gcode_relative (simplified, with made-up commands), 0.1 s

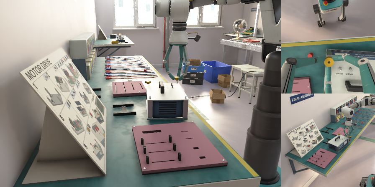R 445 -110 112, 0 0 -100, 68 74 0, 19, tips 0 -14 198, 15 9 199, -14 9 198. Base. Camera 876 765 361, -27 -91 -32, -96 29 -1

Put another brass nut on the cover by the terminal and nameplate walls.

G91 G1 X-0.2 Y-0.2 Z-1.9 A0.0 B0.0 C0.0 S4.1
